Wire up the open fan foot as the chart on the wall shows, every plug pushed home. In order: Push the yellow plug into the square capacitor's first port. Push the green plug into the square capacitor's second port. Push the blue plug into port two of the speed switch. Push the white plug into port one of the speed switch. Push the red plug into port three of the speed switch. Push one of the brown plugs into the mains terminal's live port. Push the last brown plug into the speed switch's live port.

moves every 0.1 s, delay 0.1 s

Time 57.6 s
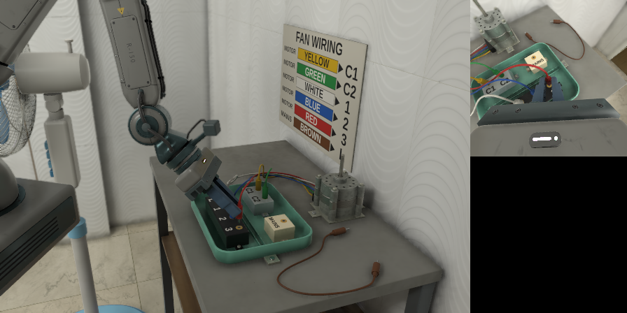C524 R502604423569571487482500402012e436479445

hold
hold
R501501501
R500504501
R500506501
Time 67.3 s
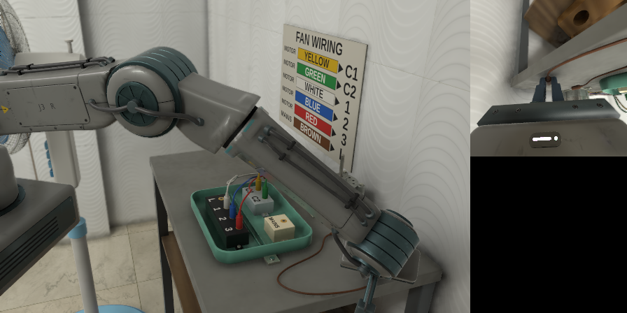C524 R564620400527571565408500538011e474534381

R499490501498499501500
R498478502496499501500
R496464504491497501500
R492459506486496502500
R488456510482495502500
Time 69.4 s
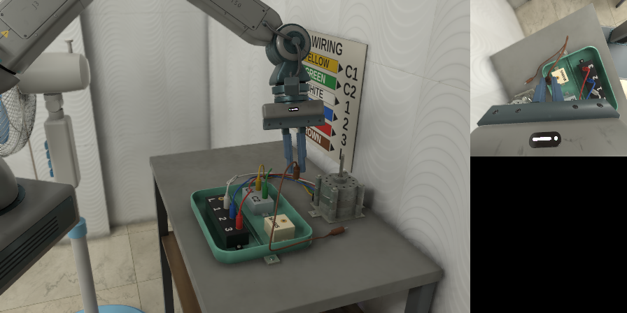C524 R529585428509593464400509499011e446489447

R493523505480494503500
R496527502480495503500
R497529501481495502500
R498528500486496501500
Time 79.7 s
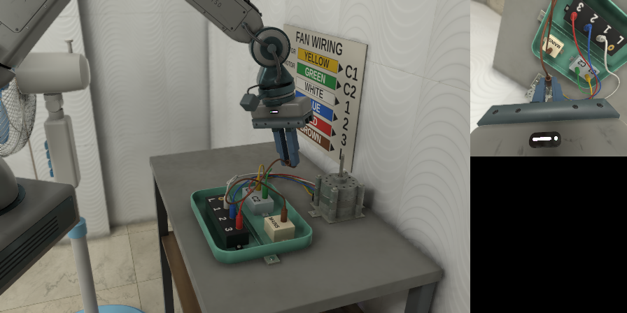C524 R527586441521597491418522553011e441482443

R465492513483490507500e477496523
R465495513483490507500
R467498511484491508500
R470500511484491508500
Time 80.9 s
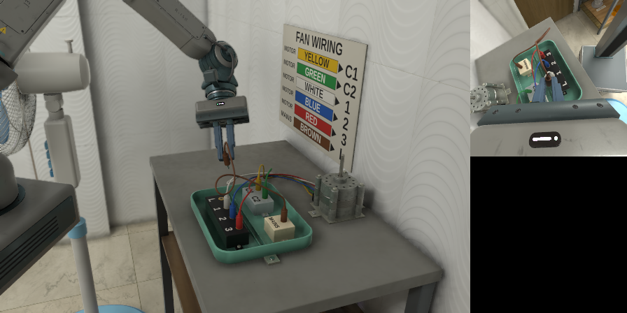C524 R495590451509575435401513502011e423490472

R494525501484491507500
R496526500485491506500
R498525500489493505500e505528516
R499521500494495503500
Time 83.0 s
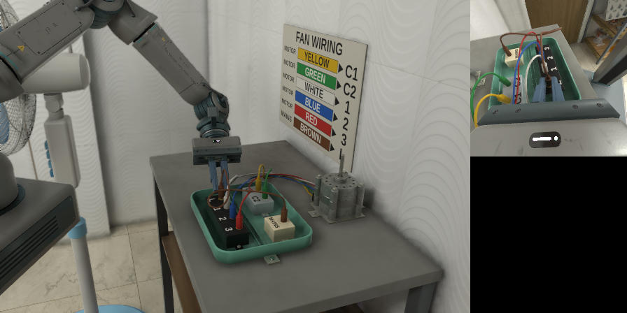C524 R493609452512557419401500485011e426512486

R500511500501500500500
R500509500
hold
hold
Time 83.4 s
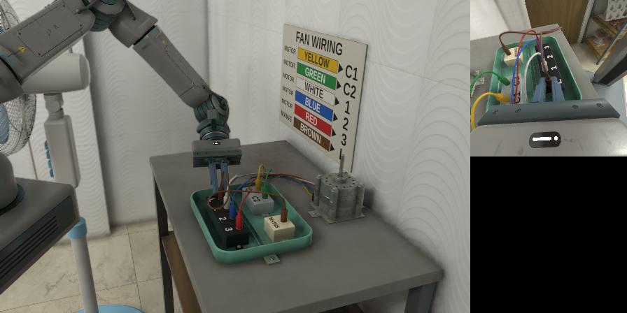C524 R493610452512556418401500485012e426513487

R500503500
R500499500
hold
R500498500
hold
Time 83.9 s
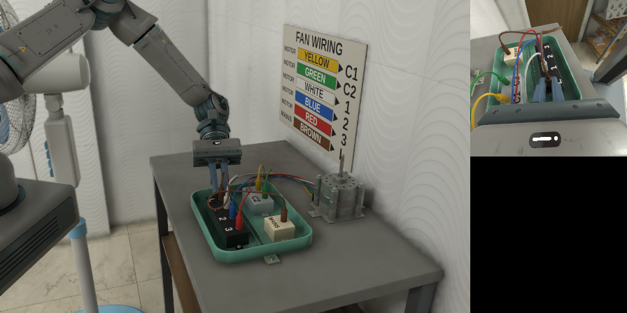C524 R493610452512557419401500485012e426513486

hold
R500500500
R500502500500500500510
R500502500500500500509
R500501500
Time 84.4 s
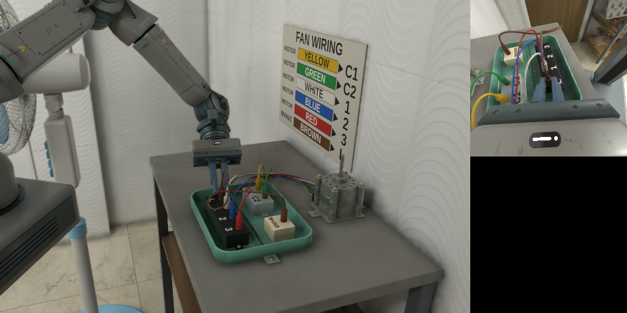C524 R493610452512558419401500485021e426512486

hold
hold
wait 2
R500494504
R499487508502500500500
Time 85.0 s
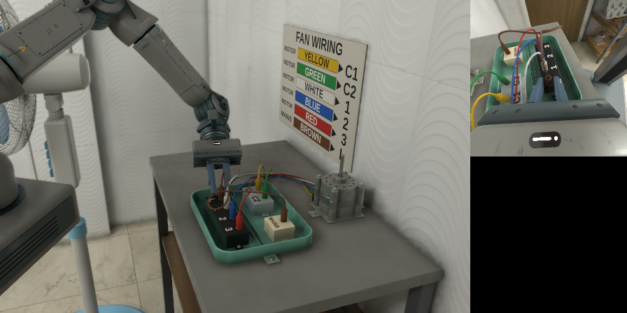C524 R493610452512558419401500485021e426513486

R498479512508500501500
R497474513514500502500
R498469514518500503500
R498468515519500503514
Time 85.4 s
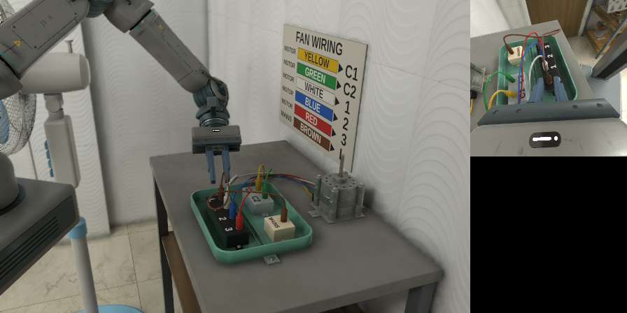C524 R492603456511565425401500485021e424503482

R498467514519500503500
R498466513518500503519e496460461
R498466511517500503500
R499469509516500503505
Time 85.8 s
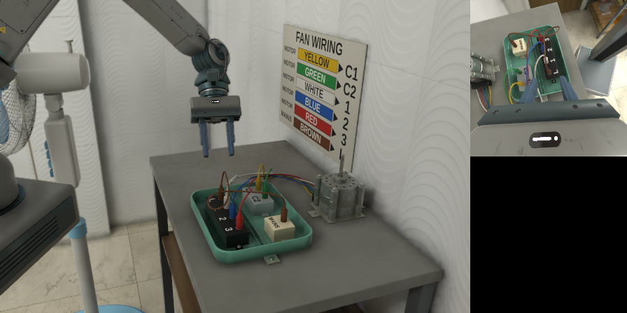C524 R491589462509583445401500485045e422486468

R499475507513500502500
R499482505510501502500
R499490503
hold
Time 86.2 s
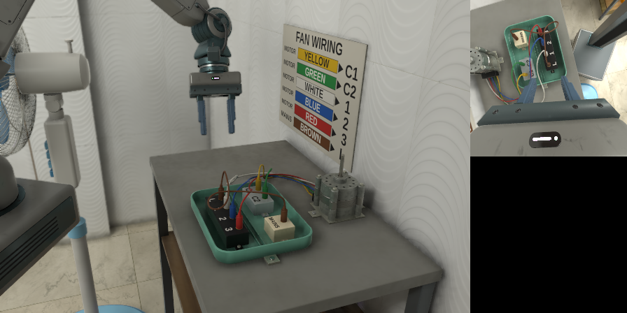C524 R491579465506592462401500485050e420476457

hold
hold
hold
hold
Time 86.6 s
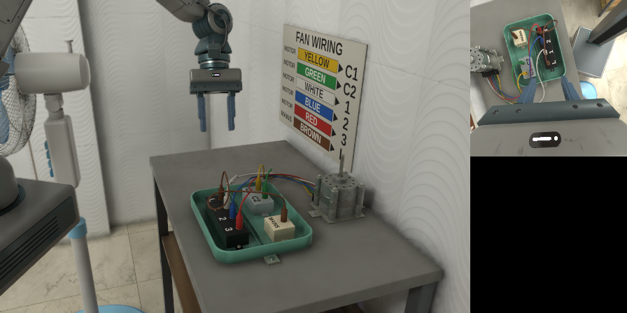C524 R491578465505593463401500485050e420476456

hold
hold
hold
hold
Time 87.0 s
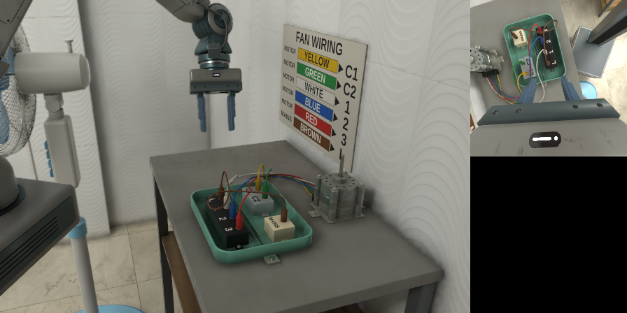C524 R491578465505593463401500485050e420476456

hold
hold
hold
hold
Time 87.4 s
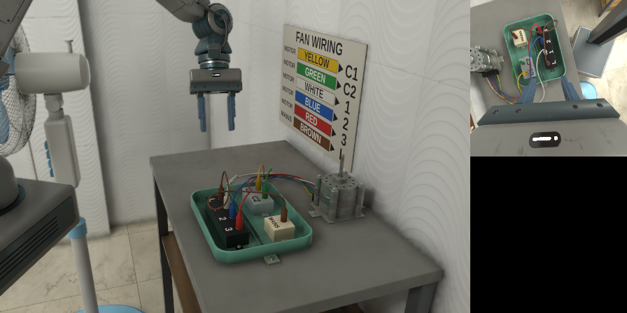C524 R491578465505593463401500485050e420476456

done
